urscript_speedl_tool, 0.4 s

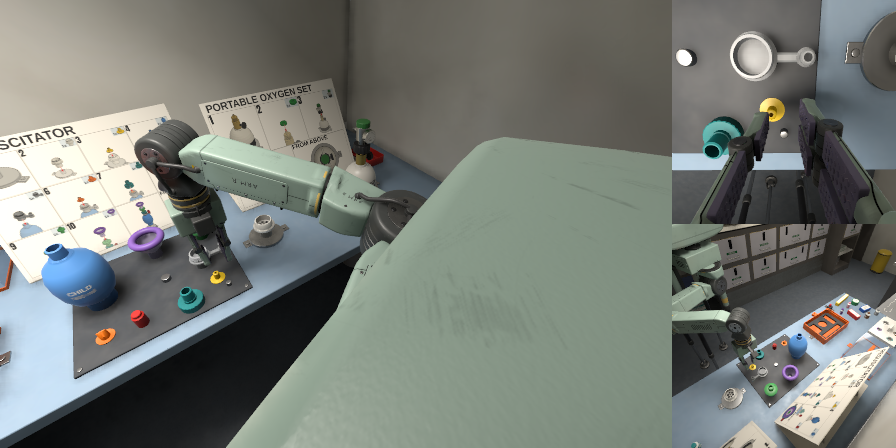R -257 445 403, -3 100 5, 82 0 57, 28. Base. Camera 515, 0 67 74, 100 0 0

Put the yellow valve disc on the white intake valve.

speedl(in_tool([-0.008, -0.030, 0.010, 0.00, -0.09, -0.03]), a=5)
rq_move(195)
set_base([0.000, 0.000, 0.000])
